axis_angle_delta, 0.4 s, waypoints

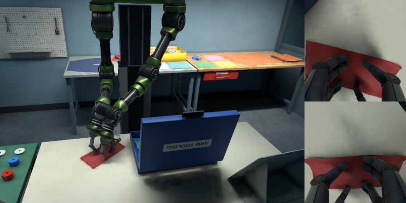R 427 -300 19, 6 6 -100, -67 74 1, 34, tips 0 -26 146, 12 25 147, -12 25 146. L 491 -248 19, -1 1 -100, 76 -65 -1, 33, tips 0 26 145, 12 -24 147, -12 -24 146. Base. Camera 1543 -258 864, -87 21 -44, 22 97 3

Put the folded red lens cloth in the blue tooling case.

right position: 0.0 0.0 -0.4; gripper: 3.4; thumb: 0.0 0.0 -0.1; index: 0.0 -0.1 0.0; middle: 0.0 0.0 0.0
left position: 0.0 0.0 -0.4; rotation: -0.66 -0.75 0.05 0.1; gripper: 3.3; thumb: 0.0 0.0 0.0; index: 0.0 0.0 0.0; middle: 0.0 0.0 0.1
base: 0.0 0.0 0.0
